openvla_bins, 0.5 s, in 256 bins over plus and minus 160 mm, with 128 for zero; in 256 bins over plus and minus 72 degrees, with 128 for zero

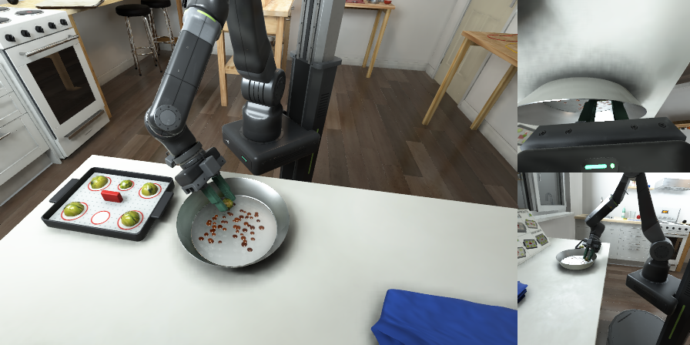R -78 69 610, 54 78 31, 45 -58 67, 26. Camera 1280, 3 -75 -66

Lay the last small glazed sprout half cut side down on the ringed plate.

116 105 105 137 116 142 0
